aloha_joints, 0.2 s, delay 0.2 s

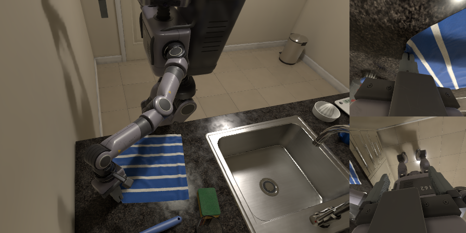R joints 150 -4 -107 58 151 -107 62, 340 22 1275, 0 0 -100, 0 -100 0, 94. L joints 71 61 -43 33 45 -97 -92, 401 727 926, -12 22 -97, -83 -56 -2, 3. Torso joints 351. Camera 346 1049 1677, -24 -63 -74, -96 28 7
[1.247, 1.072, -0.747, 0.571, 0.781, -1.691, -1.610, 0.03, 2.613, -0.069, -1.865, 1.008, 2.634, -1.862, 1.079, 1.00, 0.351]

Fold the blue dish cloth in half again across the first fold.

[1.103, 1.193, -0.678, 0.858, 0.888, -1.805, -1.412, 0.03, 2.614, -0.067, -1.865, 1.010, 2.634, -1.862, 1.080, 1.00, 0.351]
